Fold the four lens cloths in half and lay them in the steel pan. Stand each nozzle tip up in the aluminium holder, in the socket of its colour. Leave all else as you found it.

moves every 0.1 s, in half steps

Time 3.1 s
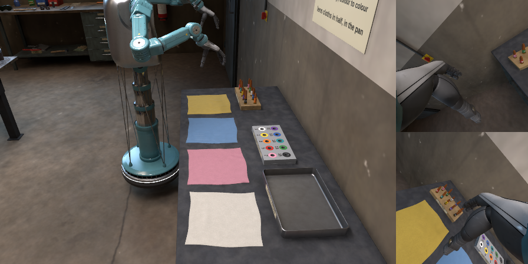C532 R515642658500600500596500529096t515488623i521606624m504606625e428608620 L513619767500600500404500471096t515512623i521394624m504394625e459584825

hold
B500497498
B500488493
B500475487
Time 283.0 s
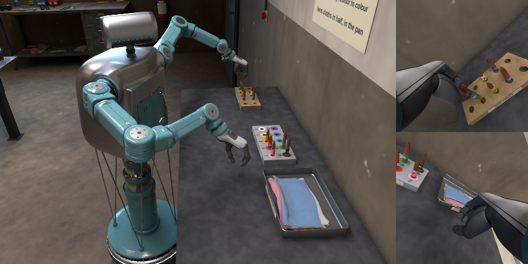C532 R533679490507600497592493461020t515529624i521564625m504564625e451632452 L561677696508600501400508497002t515467624i517443625m507456563e468600692

hold
L500476500
L499452497
L499446488
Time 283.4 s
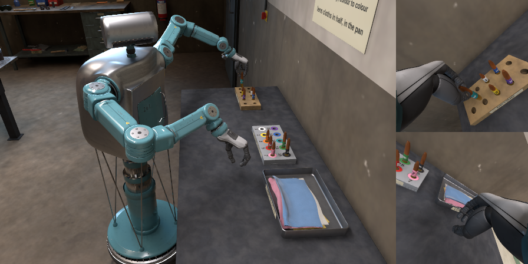C532 R533679490507600497592493461020t515529624i521564625m504564625e451632452 L561672696508600501400508497002t515467624i517443625m507456563e466598692

L502452472t502485495m500499500
L506462450
L509472429
L515486412
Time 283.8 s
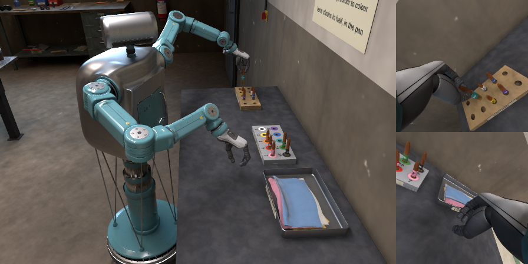C532 R533679490507600497592493461020t515529624i521564625m504564625e451632452 L562663686508600501400508497003t516467624i517443625m507455563e466592690

L522496402
L525500399498502499500
L526500397
L524500397
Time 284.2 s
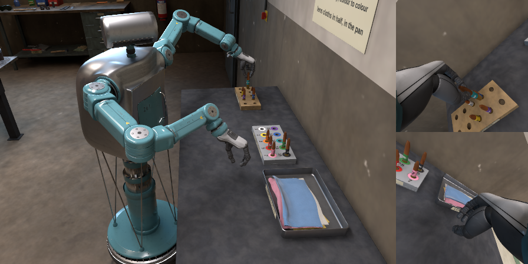C532 R533679490507600497592493461020t515529624i521564625m504564625e451632452 L567663665509600500400509498003t516467624i517443625m507455563e474592688

L524500401500502500500
L522500415
L518500433
L515500441
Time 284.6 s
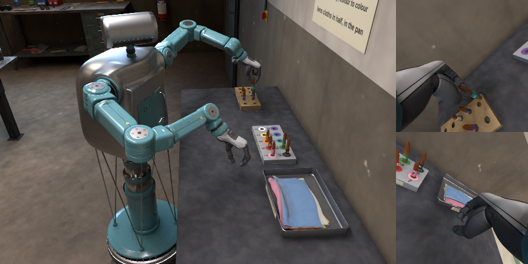C532 R533679490507600497592493461020t515529624i521564625m504564625e451632452 L571663646508600501400508499003t516467624i517443625m507455563e483606688

L514500442e543656485
L516500437498500499500e548664463
L519498427e558622441
L520502414500502500500e564582430
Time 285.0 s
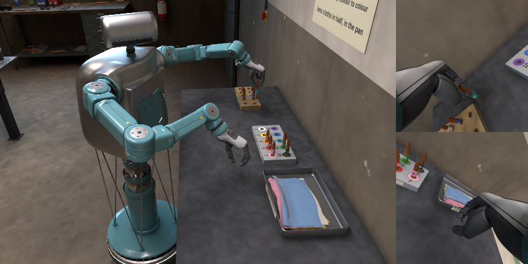C532 R533679490507600497592493461020t515529624i521564625m504564625e451632452 L574663633509600499400509499003t516467624i517443625m507455563e493636681

L524504405
L526512402502502501500
L525518404502504501500
L526520406
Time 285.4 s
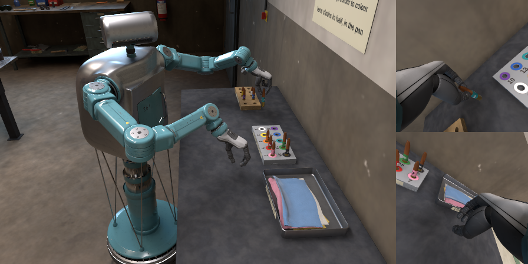C532 R533679490507600497592493461020t515529624i521564625m504564625e451632452 L579665612508600500400508501003t516467624i517443625m507455563e506647663

L526520406500502500500
L526522406500502500500
L526522406500502500500
L526520406500502500500t503485495i501514495
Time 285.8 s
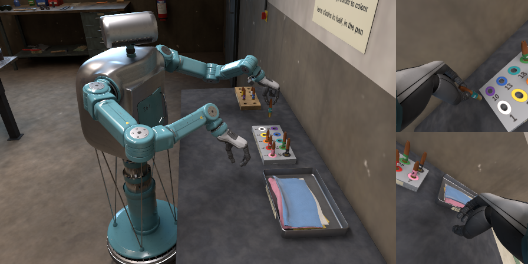C532 R533679490507600497592493461020t515529624i521564625m504564625e451632452 L585670592507600500400507502003t516467624i517443625m507455563e514652645

L526520406500502500500
L526522406500504500500
L526522406
L519522416
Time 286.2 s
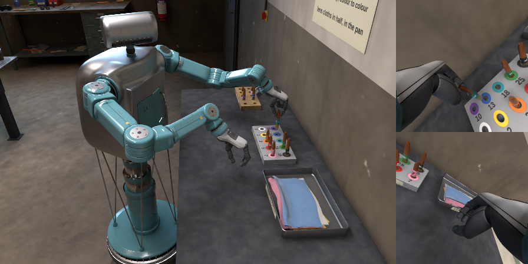C532 R533679490507600497592493461020t515529624i521564625m504564625e451632452 L590675572506600501400506504003t517466624i516443625m507455563e519651627

L510524432
L504526449
L501528461
L500520476
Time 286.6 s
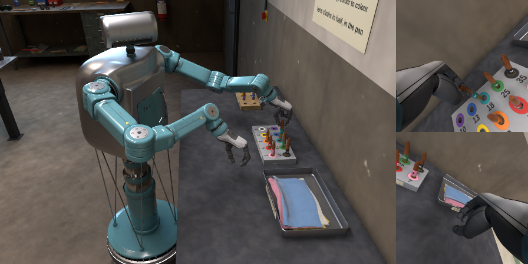C532 R533679490507600497592493461020t515529624i521564625m504564625e451632452 L592680560506600501400506504003t517466624i516443625m507455563e519651616

L500510491t500485495
hold
hold
L499504502
